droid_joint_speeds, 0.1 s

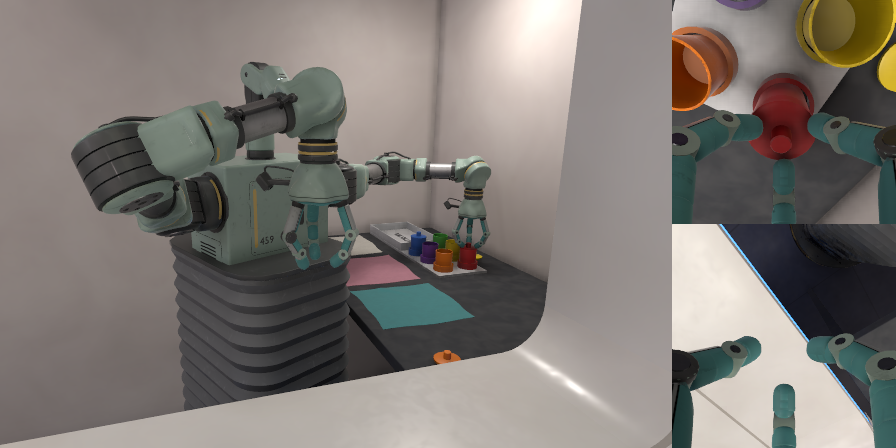R joints 111 34 -77 115 -111 131 129, 382 -131 1169, 0 0 -100, 0 100 0, 39, tips 0 -28 146, 24 14 146, -24 14 146. L joints 91 116 -90 86 -127 111 58, 132 725 971, 0 0 -100, -58 82 0, 37, tips 0 28 145, 23 -13 144, -22 -13 144. Torso joints 381. Base. Camera 919 -583 1396, -72 65 -24, 67 74 1

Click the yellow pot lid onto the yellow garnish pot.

[0.00, 0.00, 0.00, 0.00, 0.00, 0.00, 0.00, 0.72, 0.000, 0.000, 0.000, 0.000, 0.000, 0.000, 0.000, 0.000, 0.000, 0.00, 0.00, 0.00, 0.00, 0.00, 0.00, 0.00, 0.64, 0.000, 0.014, 0.003, 0.000, 0.000, 0.000, 0.000, 0.000, 0.000, 0.000, 0.000, 0.000, 0.00]
